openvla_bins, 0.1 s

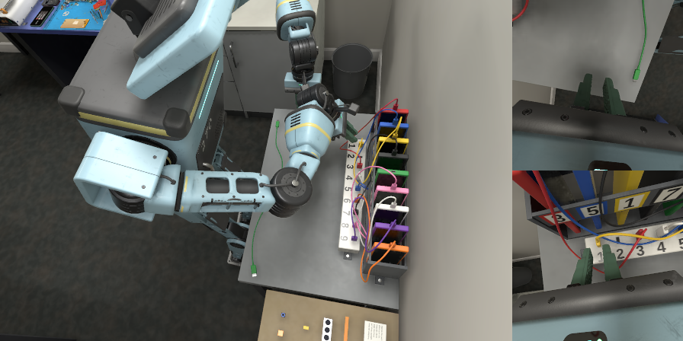R 304 -109 1073, 69 43 58, -16 88 -46, 17. L 160 -216 1163, 11 65 75, -97 -10 23, 19. Base. Camera 1025, -16 -47 -87

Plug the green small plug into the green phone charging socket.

112 127 126 123 120 119 40 125 129 129 137 129 126 45 128 128 128
